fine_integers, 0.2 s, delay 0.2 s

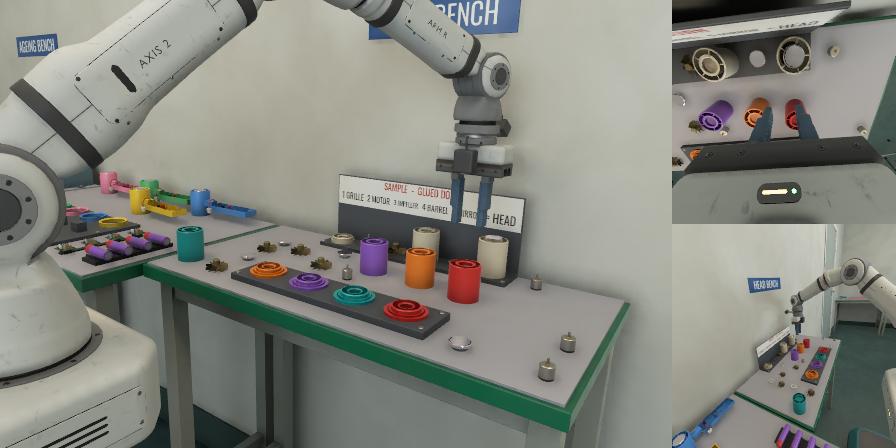R 667 -230 120, -1 0 -100, 0 -100 0, 32. Camera -137 -569 315, 77 59 -24, 61 -79 2
66681,-23009,12028,-31398,-56,200,3242

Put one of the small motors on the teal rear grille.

72385,-31086,11913,-31440,-48,132,3242
